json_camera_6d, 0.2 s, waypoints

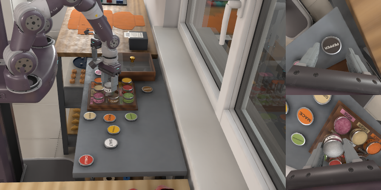R -152 -41 1477, -7 84 54, -76 -39 51, 49. L -243 -214 1856, -6 83 55, 64 -39 66, 70. Base. Camera 893, 6 -83 -55
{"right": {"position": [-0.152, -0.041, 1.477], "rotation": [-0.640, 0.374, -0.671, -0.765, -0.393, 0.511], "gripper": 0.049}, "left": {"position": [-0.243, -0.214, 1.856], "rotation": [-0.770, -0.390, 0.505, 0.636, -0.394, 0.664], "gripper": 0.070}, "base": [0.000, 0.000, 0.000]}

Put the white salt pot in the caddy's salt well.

{"right": {"position": [-0.144, -0.067, 1.518], "rotation": [-0.640, 0.381, -0.667, -0.765, -0.399, 0.506], "gripper": 0.039}, "left": {"position": [-0.243, -0.214, 1.856], "rotation": [-0.770, -0.390, 0.505, 0.635, -0.393, 0.665], "gripper": 0.070}, "base": [0.000, 0.000, 0.000]}
